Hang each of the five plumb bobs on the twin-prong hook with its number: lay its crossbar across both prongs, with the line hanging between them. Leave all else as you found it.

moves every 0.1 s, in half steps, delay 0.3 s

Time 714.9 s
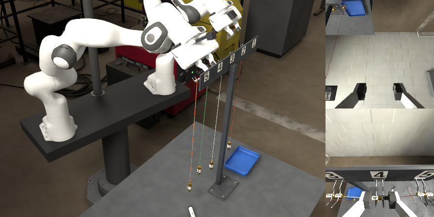C534 R545655538563557447436500423029e406662601 L590673665561563451563500578046e492651783

hold
hold
hold
hold
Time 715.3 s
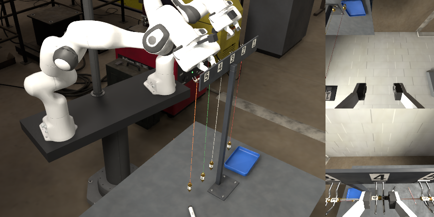C534 R546656537563556447436500423029e407664600 L590673665561563451563500578046e492651783

hold
R499500497
hold
hold
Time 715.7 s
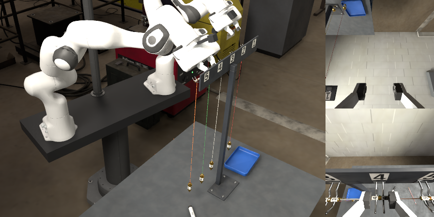C534 R546656537563556447436500423029e407664600 L590673665561563451563500578046e492651783

hold
R500500500500500500517
hold
hold
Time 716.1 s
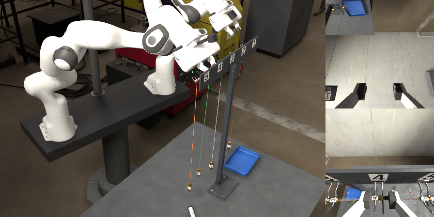C534 R546656537563556447436500423029e407664600 L590673665561563451563500578046e492651783

hold
hold
hold
hold
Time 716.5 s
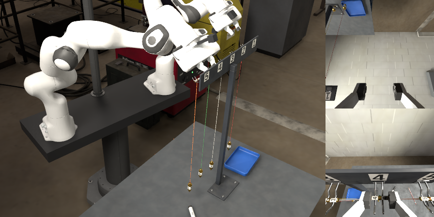C534 R546656537563556447436500423033e407664600 L590673665561563451563500578046e492651783

hold
hold
R494500506
R484498513
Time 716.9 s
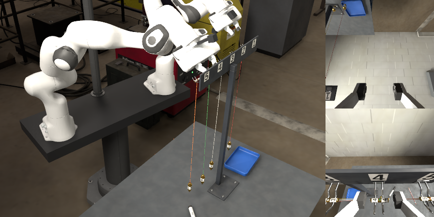C534 R546656537563556447436500423046e407664600 L590673665561563451563500578046e492651783

R472492524
R461492532
R449490543
R436488551
